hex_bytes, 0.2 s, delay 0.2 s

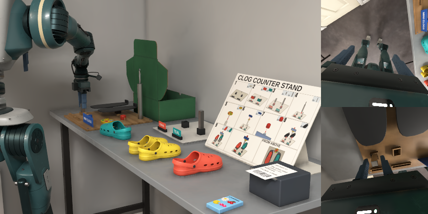R -381 437 2113, -1 100 1, 49 1 -87, 34. L -606 217 1803, 0 100 0, 99 0 -14, 110. Base. Camera 1294, 0 21 98, 100 1 0

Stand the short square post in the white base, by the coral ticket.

800800800800800800B06800800800800800800000800800800
